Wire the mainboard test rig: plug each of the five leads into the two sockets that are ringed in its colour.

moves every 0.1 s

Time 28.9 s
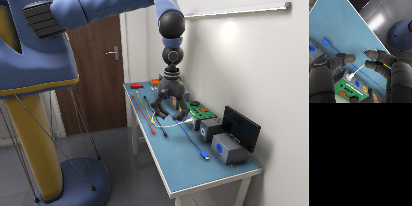C525 R517593408500600500413500549024t500476659i515523660m485522660e507463507

hold
hold
B499502504
B497509514
B493519528
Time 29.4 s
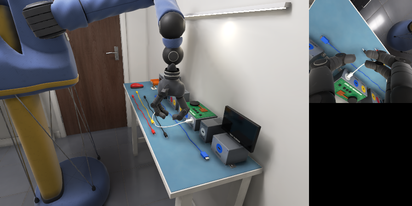C525 R518594411499600500412499547024t500476659i515523660m485522660e506463511

B488529543
B484537556
B481543565
B479547571
B478549575
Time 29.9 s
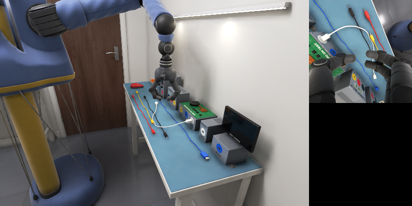C525 R513593463500600500404500529024t500476659i515523660m485522660e482463558

B478548574
B479546571
B482541563
B485535554
B489527541
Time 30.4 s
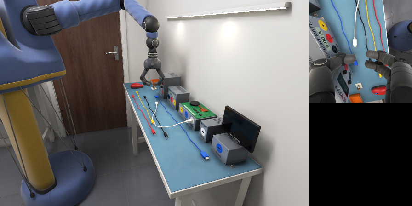C525 R497593520500600499400500505024t500476659i515523660m485522660e444463604

B493517526
B497507511
hold
hold
hold
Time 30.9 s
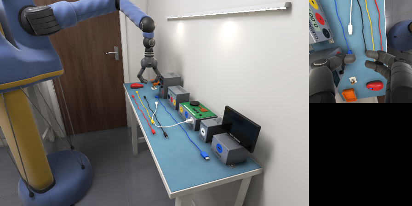C525 R493594530499600500400499500024t500476659i515523660m485522660e436463612

hold
R495502494t500499500i500501500m500501500
R496509485
R504518477
R513523473t500499500
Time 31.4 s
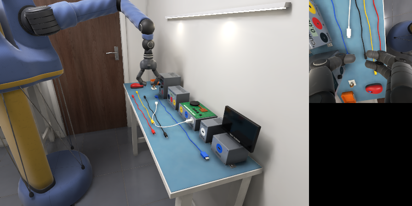C525 R492597525500600500400500500025t500476659i515523660m485523660e440467609

R519527471500501500500
R521527472500501500500
R520526475
R517524479
R511520485
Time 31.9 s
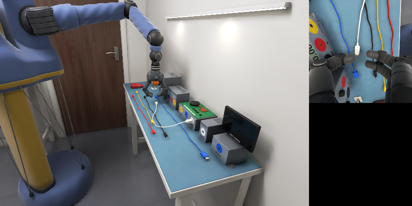C525 R503612511498600500400498501026t500475659i515523660m485523660e456479597

R507515491
R502507496
hold
R498498500
hold
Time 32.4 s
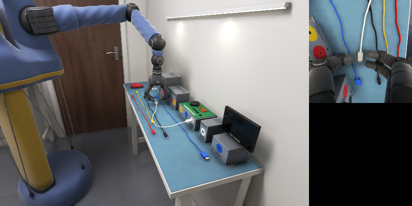C525 R505617508499600500400499501026t500475659i515523660m485523660e458483595

hold
hold
R499503500
R498508501
R498512501
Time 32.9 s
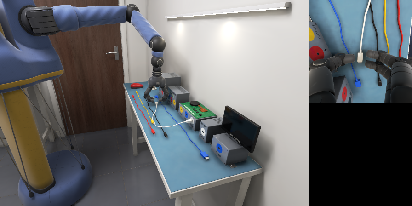C525 R505620509499600500400499501026t500475659i515523660m485523660e459484595

R499513501
R499511500
R498508500
R498504500
R499502500
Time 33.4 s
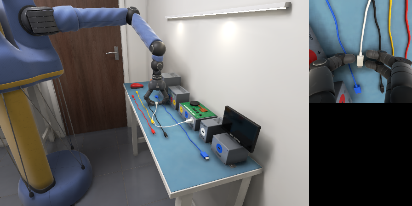C525 R505625509499600499400499501026t500475659i515523660m485523660e459488595

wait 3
R499501500
hold
hold
Rt500504500i500496500m500496500
Rt500505500
R498501499i500495500m500496500
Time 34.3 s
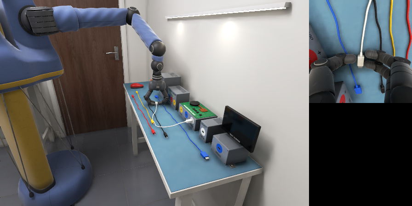C525 R505625509500600499400500501020t500478658i515520660m485520659e459489594

Ri500496501m500496501
Rt500503501i500496501m500496501
R498501500i500496501m500496501
Rt500504500i500495500m500495500
Rt500499500i500495500m500499500
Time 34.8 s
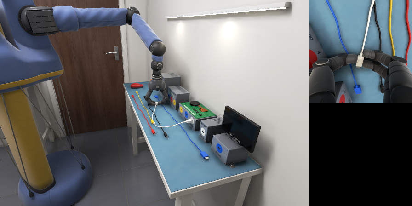C525 R505625509500600499400500501012t500481659i515514660m485516660e459489594

Ri500495500m500501500
Rt500504498i500497498m500496498
Rt500513494i500491495m500490495
Rt500521488i500485491m500483491
Rt500522487i500483490m500481490
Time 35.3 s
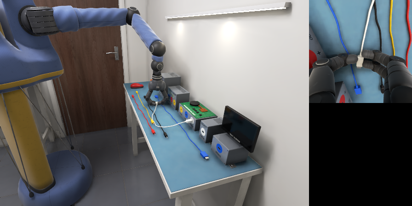C525 R505625509500600499400500501008t500482657i515511659m485515659e459489594

hold
hold
Rt500522486m500480490
Ri500484491
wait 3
R498492499500502500500e502494497
R499481499500504500500
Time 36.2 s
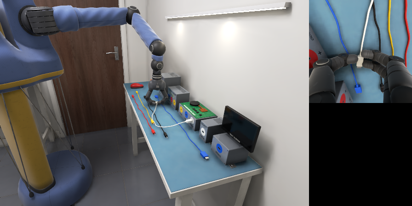C525 R505623509499600500400499503008t500483658i515510659m485515660e459488594

R500468497500506500500
R501458494500507500500
R503452490500509500500
R505449485500510500500
R507450479500511500500
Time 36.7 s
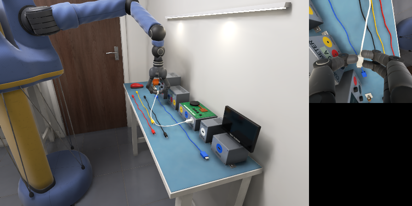C525 R507601504500600500402500518008t500483658i515510659m485515660e458472592

R509453473500512500500
R511458467500512501500t500523485i500483490m500479488
R513462463500512501500
R515466459500512500500
R515471457500512500500e520482457
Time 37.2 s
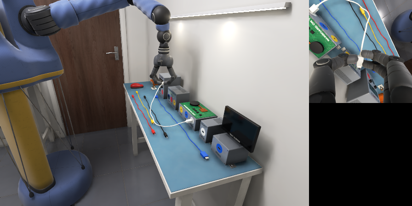C525 R514581485499600500408500539007t500483658i515510659m485515660e464458578

R516476454500512500500
R516479452500512499500
R517483452500511499500
R518486451500511499500
R518490450500512500500
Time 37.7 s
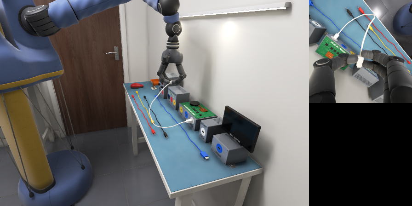C525 R523572460500600501419499558007t500483658i515510659m485515660e474451554

R518493449500512500500
R518497449500512499500
R518501450500512499500
R518506450500512499500
R519512451500512499500
